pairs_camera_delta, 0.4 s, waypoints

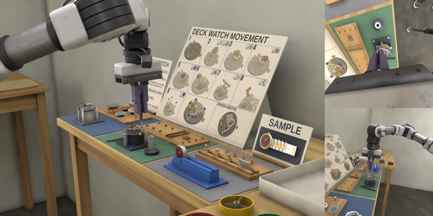R -55 1 1378, 5 97 24, -86 17 -49, 8. Base. Camera 1281, -5 -97 -25

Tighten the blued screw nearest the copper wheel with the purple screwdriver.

position x=+0 y=+0 z=+0 rotation rx=-2.8 ry=-51.8 rz=-12.7 grip=-7 | base forward=+0 left=+0 turn_left=+0.0
